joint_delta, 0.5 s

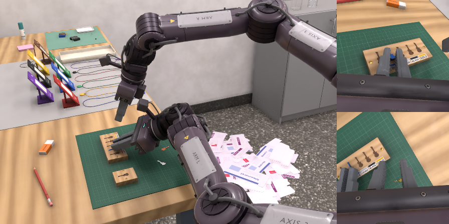R joints 116 30 -125 58 -61 23 -66, 710 -287 71, 35 6 -93, 16 -99 0, 24. L joints 68 -18 -78 50 -1 -73 -88, 683 -193 31, 89 8 -46, 16 -98 14, 9. Torso joints 604. Camera 290 539 567, 27 -84 -48, -96 -29 -4

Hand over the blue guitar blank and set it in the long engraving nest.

R499499499497501501499500 L500499501498499501500506
